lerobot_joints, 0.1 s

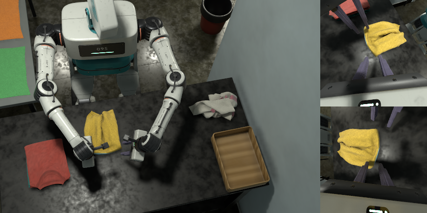R joints 99 4 -112 37 -55 98 -60, 547 -88 62, -30 7 -95, 95 3 -30, 39. L joints 97 15 -100 47 128 -90 -70, 551 63 81, -26 -39 -88, -96 23 18, 39. Torso joints 199. Base. Camera 1182 8 1882, -41 12 -90, 13 99 7
{"right_j1.pos": 99.4, "right_j2.pos": 4.0, "right_j3.pos": -111.6, "right_j4.pos": 37.5, "right_j5.pos": -55.1, "right_j6.pos": 97.9, "right_j7.pos": -60.3, "right_grip.pos": 30, "left_j1.pos": 96.7, "left_j2.pos": 15.2, "left_j3.pos": -100.1, "left_j4.pos": 47.4, "left_j5.pos": 128.4, "left_j6.pos": -89.6, "left_j7.pos": -69.9, "left_grip.pos": 30, "t1.pos": 199.0, "forward.pos": 0.0, "left.pos": 0.0, "turn_left.pos": 0.0}

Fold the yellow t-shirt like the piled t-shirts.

{"right_j1.pos": 99.0, "right_j2.pos": 5.5, "right_j3.pos": -111.6, "right_j4.pos": 38.6, "right_j5.pos": -55.2, "right_j6.pos": 97.4, "right_j7.pos": -60.6, "right_grip.pos": 30, "left_j1.pos": 95.0, "left_j2.pos": 15.5, "left_j3.pos": -99.5, "left_j4.pos": 48.1, "left_j5.pos": 129.7, "left_j6.pos": -87.3, "left_j7.pos": -62.8, "left_grip.pos": 30, "t1.pos": 199.0, "forward.pos": -0.1, "left.pos": 0.0, "turn_left.pos": 0.0}
